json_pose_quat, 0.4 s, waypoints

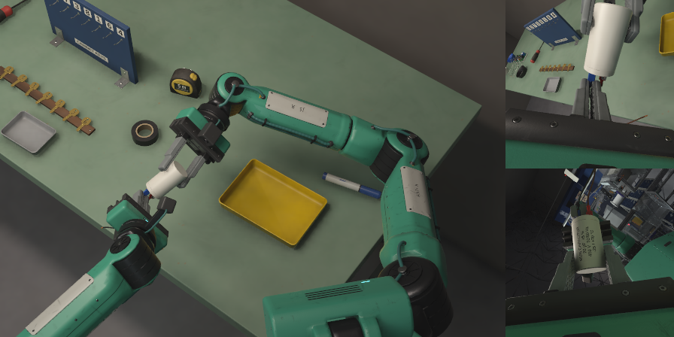R 567 -170 1110, -23 97 -6, -69 -21 -69, 39. L 588 -99 1079, 64 -61 -46, -70 -21 -69, 4. Camera -132 389 2427, 38 -42 -83, -74 -68 1
{"right": {"position": [0.567, -0.170, 1.110], "rotation": [0.596, -0.699, 0.203, 0.340], "gripper": 0.039}, "left": {"position": [0.588, -0.099, 1.079], "rotation": [0.031, -0.581, 0.628, -0.517], "gripper": 0.004}}

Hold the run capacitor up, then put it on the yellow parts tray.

{"right": {"position": [0.567, -0.168, 1.108], "rotation": [0.594, -0.700, 0.205, 0.339], "gripper": 0.029}, "left": {"position": [0.590, -0.092, 1.073], "rotation": [0.031, -0.578, 0.631, -0.517], "gripper": 0.000}}
